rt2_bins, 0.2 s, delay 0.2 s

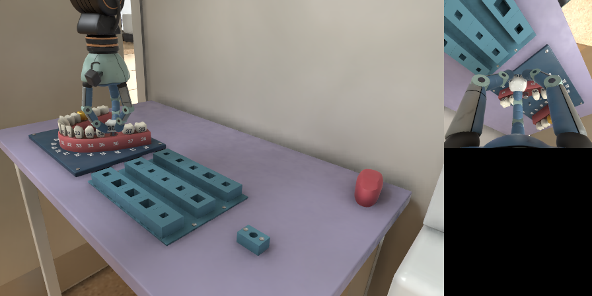R 400 92 107, 0 -1 -100, -32 95 -1, 27, tips 0 -17 147, 15 8 148, -26 15 147. Base. Camera 94 -510 335, 68 62 -40, 68 -73 4

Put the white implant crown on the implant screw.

0 138 147 127 128 127 153 234 128 128 128 128 128 128 128 128 128 128 128 128
